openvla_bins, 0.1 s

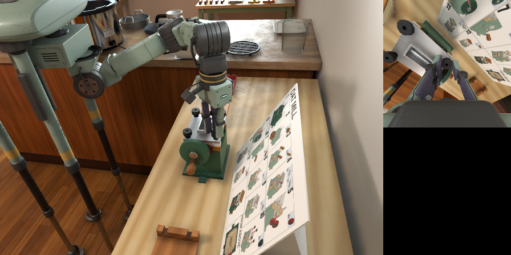R 64 3 775, 9 80 60, 50 49 -72, 23. Base. Camera 645, -9 -80 -60

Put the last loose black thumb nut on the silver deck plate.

128 128 128 132 164 155 31 128 128 128
